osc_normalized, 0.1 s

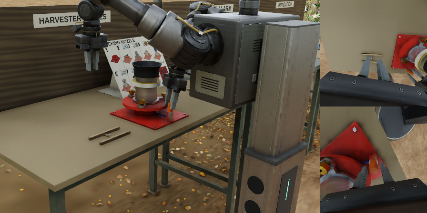R 363 28 77, 5 18 -98, -97 22 0, 36. L 498 314 250, 1 0 -100, -5 -100 0, 20. Base. Camera -651 1059 565, 68 -65 -33, -68 -73 3

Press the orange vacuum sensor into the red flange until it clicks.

[-0.003, -0.006, 0.050, 0.000, 0.000, 0.000, 0.34, 0.000, 0.000, 0.000, 0.000, 0.000, 0.000, 0.63, 0.000, 0.000, 0.000]
